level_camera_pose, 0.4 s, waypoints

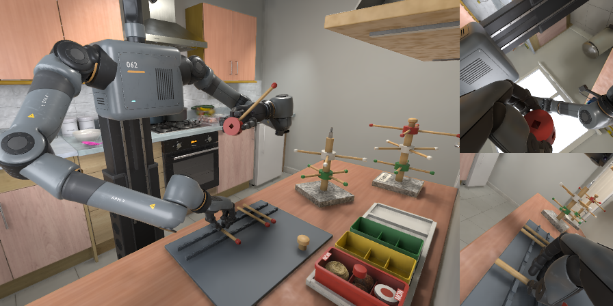R -25 432 628, 14 98 13, 75 -19 63, 6, tips 17 37 122, 25 60 124, 6 60 124, -13 40 66. L 15 134 703, -40 13 -90, 91 -8 -42, 46, tips 17 -16 123, 26 -78 125, 6 -78 125, -14 -43 56. Base. Camera 474, 0 30 95, 100 0 0
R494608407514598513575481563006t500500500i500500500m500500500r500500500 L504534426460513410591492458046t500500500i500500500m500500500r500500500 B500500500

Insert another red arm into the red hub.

R494610407514598513575481563013t499495501i500501501m500501501 L504534426460513410591492458031t505460487i498523495m500522493
